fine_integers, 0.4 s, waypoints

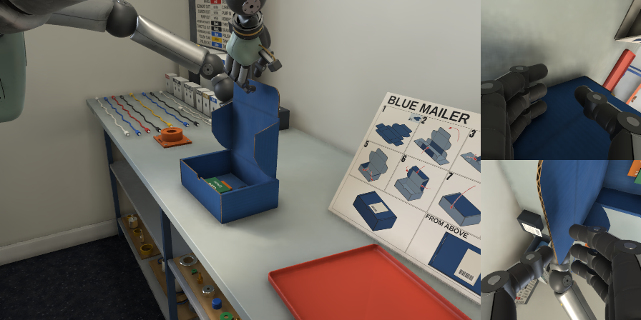R 580 -1 1098, 37 55 -75, -88 -4 -47, 18, tips 0 -18 144, 23 18 146, 0 18 146, -23 18 146. L 632 72 857, -1 -74 -67, 25 -65 72, 30, tips 0 24 145, 23 -23 147, 0 -23 147, -23 -23 146. Base. Camera 142 -783 1265, 43 82 -39, 89 -46 0
57995,-148,109797,-18632,15354,938,1809,0,-1765,14399,2303,1761,14636,0,1813,14642,-2303,1780,14648,63246,7167,85701,22935,2834,-1364,2965,0,2425,14476,2303,-2286,14695,0,-2310,14704,-2303,-2282,14648,0,0,0

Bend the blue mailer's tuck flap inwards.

59258,3151,106588,-18630,15349,938,1818,0,-2055,14482,2303,1426,14657,0,1494,14647,-2303,1413,14672,63275,7175,85755,22941,2842,-1344,2947,0,2472,14487,2303,-2274,14700,0,-2297,14710,-2303,-2301,14639,-3,-3,0
